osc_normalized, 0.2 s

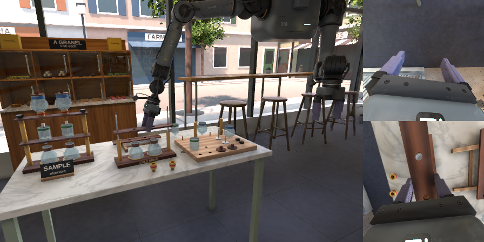R 74 -783 886, 8 -30 -95, -97 -24 0, 53. L 389 -50 967, 0 0 -100, 0 100 0, 94. Base. Camera 1110 -818 1181, -95 20 -25, 21 98 -2

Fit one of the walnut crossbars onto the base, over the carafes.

[-0.001, 0.002, -0.140, 0.000, 0.000, 0.000, 0.10, 0.000, 0.000, 0.000, 0.000, 0.000, 0.000, -1.00, 0.000, 0.000, 0.000]
